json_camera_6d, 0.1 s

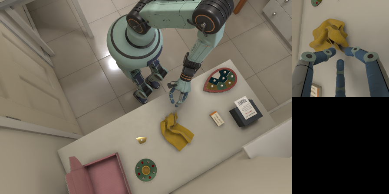R 169 32 1111, -23 83 51, 3 -51 86, 22, tips 0 -19 147, 17 9 146, -17 10 146. Base. Camera 1933, 0 -26 -97
{"arm": {"position": [0.169, 0.032, 1.111], "rotation": [-0.974, -0.208, -0.093, 0.028, -0.514, 0.857], "gripper": 0.022, "thumb": [0.000, -0.019, 0.147], "index": [0.017, 0.009, 0.146], "middle": [-0.017, 0.010, 0.146]}, "base": [0.000, 0.000, 0.000]}

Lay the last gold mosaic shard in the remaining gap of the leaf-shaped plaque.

{"arm": {"position": [0.123, 0.072, 1.103], "rotation": [-0.947, -0.320, -0.013, 0.150, -0.481, 0.864], "gripper": 0.023, "thumb": [0.000, -0.019, 0.146], "index": [0.017, 0.009, 0.146], "middle": [-0.016, 0.010, 0.146]}, "base": [0.000, 0.000, 0.000]}
